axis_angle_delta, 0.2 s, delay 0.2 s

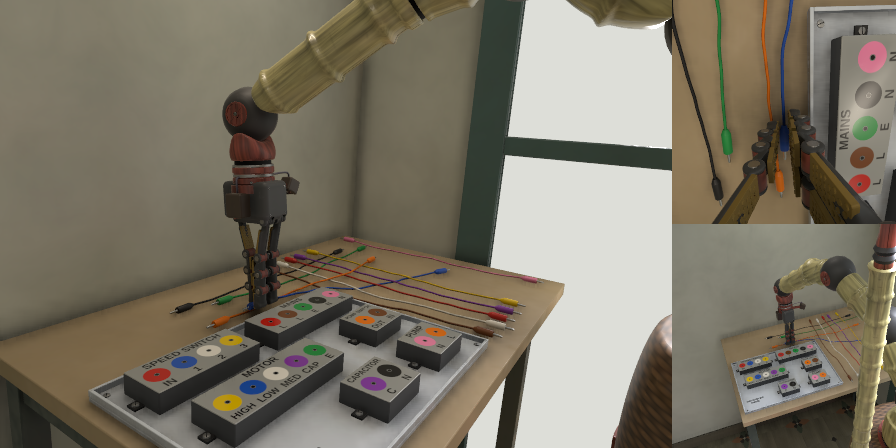R 679 264 31, -10 -2 -99, -99 -13 10, 10. Camera 107 737 316, 65 -73 -22, -74 -67 6

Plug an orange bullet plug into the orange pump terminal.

position: -0.2 0.1 -0.9; rotation: 0.09 0.27 0.96 2.8; gripper: 2.5
